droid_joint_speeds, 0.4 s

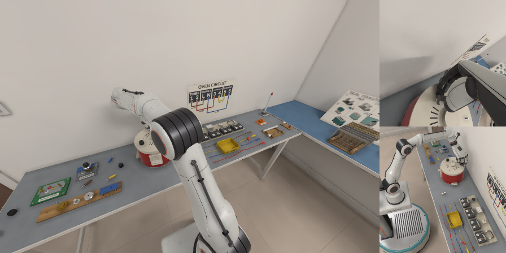R joints -20 27 76 -63 87 62, 712 98 176, -2 -1 -100, 52 -85 0, 17, tips 22 47 176, 34 85 178, 9 85 177, -14 61 80, -31 60 72. Torso joints 384. Camera 22 125 682, 73 -30 -61, -38 -92 0

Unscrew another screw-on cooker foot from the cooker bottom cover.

[0.23, -0.40, 0.56, 0.76, -1.28, -0.99, 0.98, 0.000, 0.000, 0.000, 0.000, 0.000, 0.000, 0.000, 0.000, 0.000, 0.000, 0.000, 0.000, 0.000, 0.000, 0.000, 0.000]
